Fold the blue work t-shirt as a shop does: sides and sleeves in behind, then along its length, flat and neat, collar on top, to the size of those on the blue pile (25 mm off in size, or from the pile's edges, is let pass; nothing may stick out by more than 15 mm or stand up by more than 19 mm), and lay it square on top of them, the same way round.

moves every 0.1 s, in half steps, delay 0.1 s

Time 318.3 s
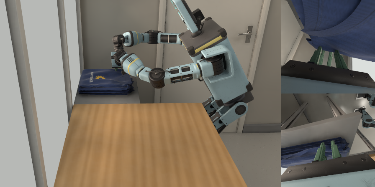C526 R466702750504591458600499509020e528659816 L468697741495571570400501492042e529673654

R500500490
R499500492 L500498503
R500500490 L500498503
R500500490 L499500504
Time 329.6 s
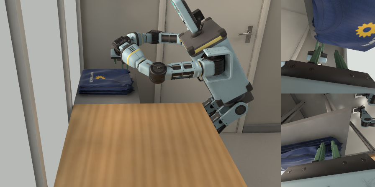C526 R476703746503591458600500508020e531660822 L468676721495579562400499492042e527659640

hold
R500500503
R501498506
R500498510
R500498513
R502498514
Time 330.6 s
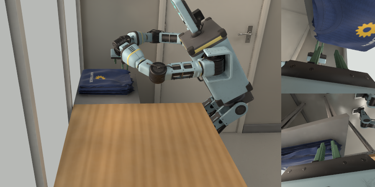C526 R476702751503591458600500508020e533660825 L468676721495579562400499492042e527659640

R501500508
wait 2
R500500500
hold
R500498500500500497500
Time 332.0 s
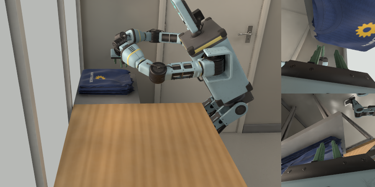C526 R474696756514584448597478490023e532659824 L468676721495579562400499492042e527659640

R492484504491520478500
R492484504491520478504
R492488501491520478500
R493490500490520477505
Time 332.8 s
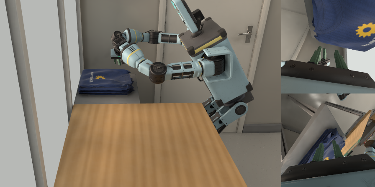C526 R471691756522569432577445469028e530661821 L468676721495579562400499492042e527659640

R493490500491520478500
R494492498491520478500
R496494499491520478500
R496494499490518480500
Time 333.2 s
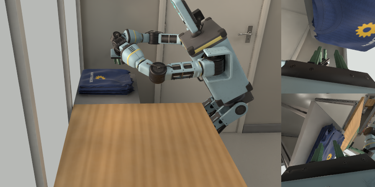C526 R469689756523561424561430463032e531662821 L468676721495579562400499492042e527659640

R494496498490518480500
R494498498491520478504
R497498498491520478500
R498498496491520478500e509506512
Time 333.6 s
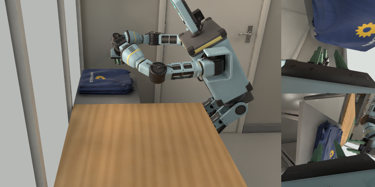C526 R468688755520552417543419460036e532665822 L468676721495579562400499492042e527659640

R496500492491520478500
R496502489490518480500
R498504483489518479500
R499504479490520477503
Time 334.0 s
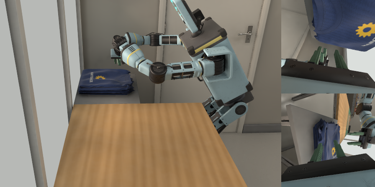C526 R468689752515541410520410462036e533667824 L468676721495579562400499492042e527659640

R499506479492518481500
R500508480493516482500
R501506483494514485500
R501506486496510489500
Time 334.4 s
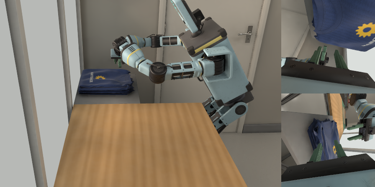C526 R468690748509535407504406465039e535670826 L468676721495579562400499492042e527659640

R500502493496504495500
R500500497498502499500
hold
hold
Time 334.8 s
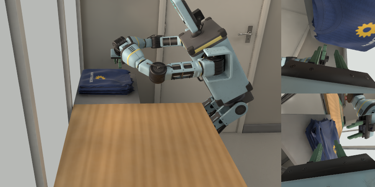C526 R468690747508534406502406466039e536671826 L468676721495579562400499492042e527659640

R498502499
R498502496
R498502493
R496504492
R494504491
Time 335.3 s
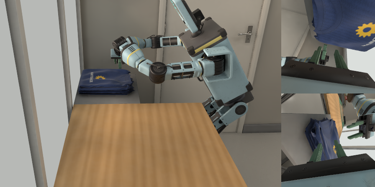C526 R467691746508534406502406466039e535671825 L468676721495579562400499492042e527659640

R494504488
R496506489
R497508490
R499510494499500502500
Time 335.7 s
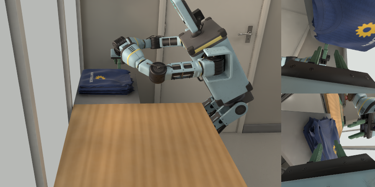C526 R466692744508534406502406466039e534672823 L468676721495579562400499492042e527659640

R501512496
R501512496
R500510493
R500508490
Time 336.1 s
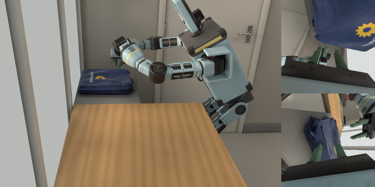C526 R466694743508534406503406466039e534673822 L468676721495579562400499492042e527659640

R501506488
R501502488
R500502487
R500502487
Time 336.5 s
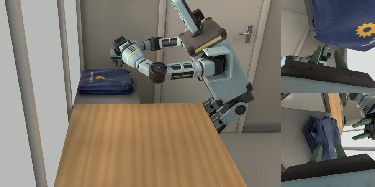C526 R466695740508534406503406466039e534674821 L468676721495579562400499492042e527659640

R500502487
R501502486
R503502487
R500502490
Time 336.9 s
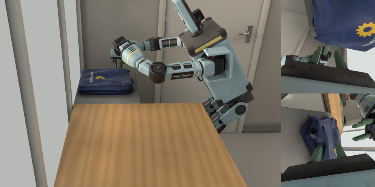C526 R466695738508534406503406466039e533674820 L468676721495579562400499492042e527659640

R500502493
hold
hold
hold
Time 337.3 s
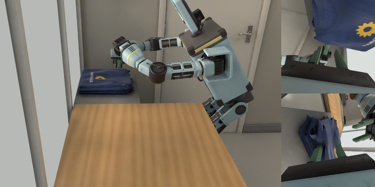C526 R467695737508534406503406466039e533674820 L468676721495579562400499492042e527659640

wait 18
R500502497
R499502494
R500502493
R502502491
R500502490
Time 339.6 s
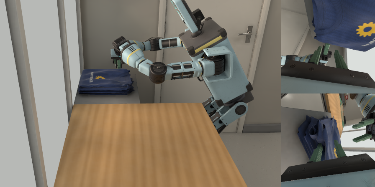C526 R467695736508534406503406466039e533674819 L468676721495579562400499492042e527659640

R500502490
R500502490503500500500
R500502490
R500502490500500500500
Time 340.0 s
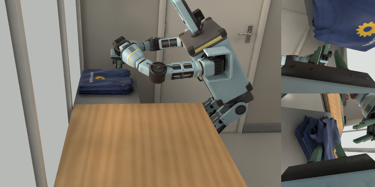C526 R467696734508535407503406465039e532674818 L468676721495579562400499492042e527659640

R500502493
R500502493
hold
hold
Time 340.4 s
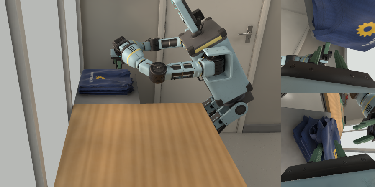C526 R467696732508535406503406466039e532674818 L468676721495579562400499492042e527659640

R500504497
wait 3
R500504500500500500497
R500506500500500500490
R500508500
R499506502500500500491
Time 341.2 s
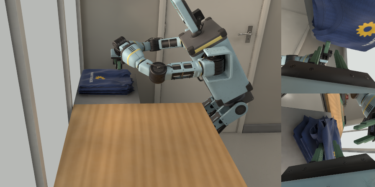C526 R467696732508535407503406465029e532675818 L468676721495579562400499492042e527659640

R498506503
R500506503500500500490
R500506503500500500490
R499506504500500500497
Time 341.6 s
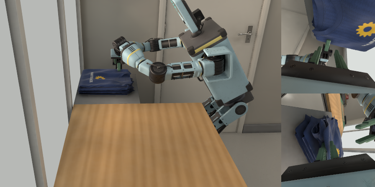C526 R467698733508535407503406465010e532675818 L468676721495579562400499492042e527659640

R499506502
R499504502500500500503
hold
R500502500500500500497
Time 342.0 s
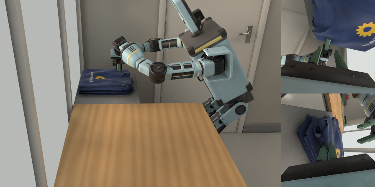C526 R467699733508535407503406466009e532676818 L468676721495579562400499492042e527659640

R500502500
R500500500
hold
hold
R500500500500500500490
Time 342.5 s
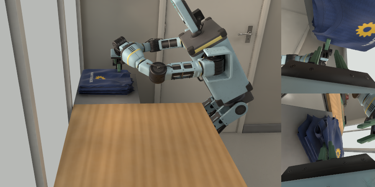C526 R467699733508535407503406466005e532676818 L468676721495579562400499492042e527659640

hold
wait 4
R500496500
R500494503
R499494504
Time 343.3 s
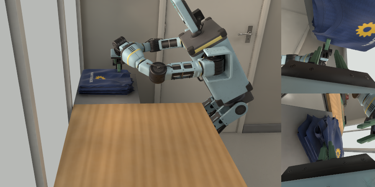C526 R467698734508535407503406466005e532675818 L468676721495579562400499492042e527659640

R501494506
R500494507
R500496510
R500498510
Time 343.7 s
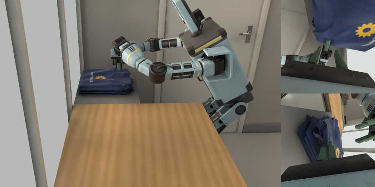C526 R467697735508535407503406466005e532675819 L468676721495579562400499492042e527659640

R500500510
R500500510
R500500510
R501500508
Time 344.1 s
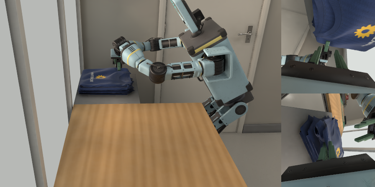C526 R467697737508535407503406466005e533675820 L468676721495579562400499492042e527659640

R500500507
hold
R500500503
hold
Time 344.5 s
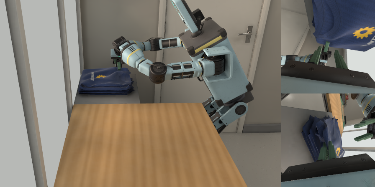C526 R467697739508535407503406466005e533675820 L468676721495579562400499492042e527659640

hold
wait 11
L500502490497500500500
L500502477494498501500
L500504464492496501500
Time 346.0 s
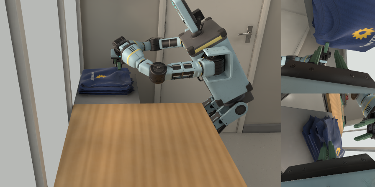C526 R467697739508535407503406466005e533675820 L468676718494580560400499491042e528659639

L501508456490496503500
L502510448488498503500
L501514446485496503503
L501516446484496505500
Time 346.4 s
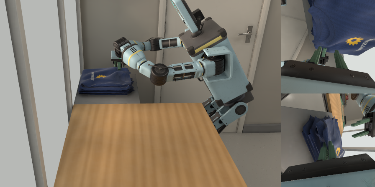C526 R467697739508535407503406466005e533675820 L469678707490585552401496489044e529659632

L500520447484496505500
L499524449485496503500
L501530453485496503500
L501534456488496503500
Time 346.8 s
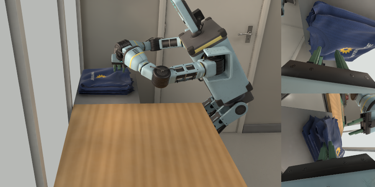C526 R467697739508535407503406466005e533675820 L469683696486590541401491486045e532660625

L500538460488496503500
L499540469488496503500
L500540480490498503500
L500534490
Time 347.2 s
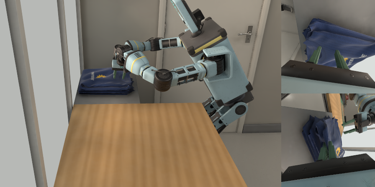C526 R467697739508535407503406466005e533675820 L469692689483593533402487485045e534663621

L501526496497500500500
L500514500
hold
hold
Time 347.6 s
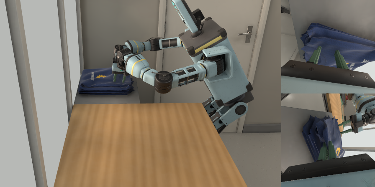C526 R467697739508535407503406466005e533675820 L469696689483593532402487485045e534665621

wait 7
L500502500
L500504500
L500506500
L500508500
L500508500
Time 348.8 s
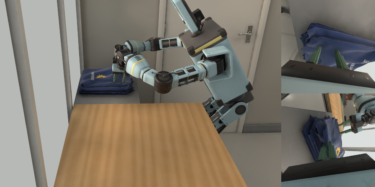C526 R467697739508535407503406466005e533675820 L469697689483593532402487485045e534665621

L501508498e502498494
Re500496503 L501508498
R500498500 L500508500502498501500
L500508500
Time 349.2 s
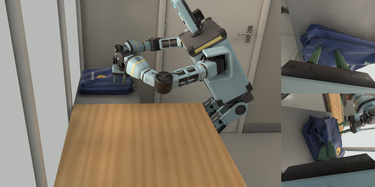C526 R467697739508535407503406466005e533674820 L469698689483593532402487485045e535665620

L498508499500500500500
L500508500
L500508500
L500500500
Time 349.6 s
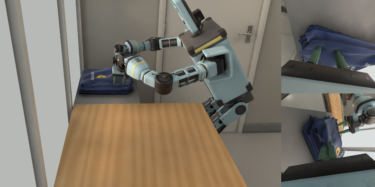C526 R467697738508535407503406466005e533674820 L469700689482593532402487484045e535666620

hold
hold
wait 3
L501500498
R501500498 L500500497
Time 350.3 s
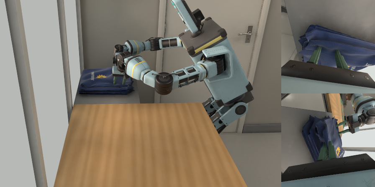C526 R467697738508535407503406466005e533674820 L469700689482593532402487484045e535666620

R501500496 L501500496
R501502496 L502500494
R501502496 L503502492
R502500494 L502502494
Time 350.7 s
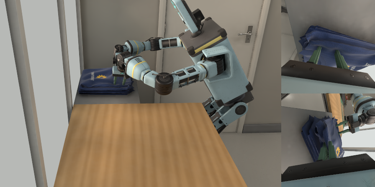C526 R467697738508535407503406466005e533674820 L469700688482593532402487484045e535666619

R502500494 L502500494
R501500496 L502500494
R501500496 L502502494
R501500496 L502502494
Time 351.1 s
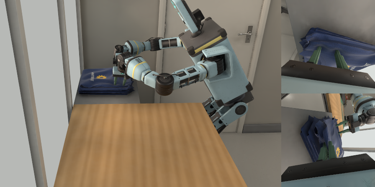C526 R467697737508535407503406466005e533674820 L470700686482593532402487484045e536666618

R501500496 L502500494
L501500496
R501500498
hold
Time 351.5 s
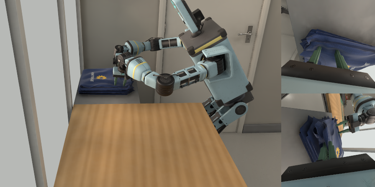C526 R467697736508535407503406466005e533674820 L470700685482593532402487484045e536667617

hold
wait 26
R500500500500500500510
R500498500500500500503
R501496498
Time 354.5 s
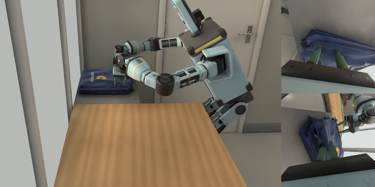C526 R467697736508535407503406466014e533674820 L470700685482593532402487484045e536667617

R500496497500500500497
R500496497500500500511
R500494497
R498494499500500500506
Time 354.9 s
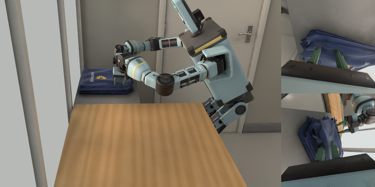C526 R467696735508535407503406465018e533674820 L470700685482593532402487484045e536667617

R500494500
R501496498
hold
hold
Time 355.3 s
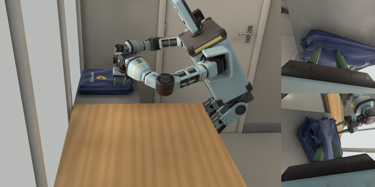C526 R467695735508535407503406465024e533674820 L470700685482593532402487484045e536667617

R500500503
R500500507
R499500512
R498502516
R498502519
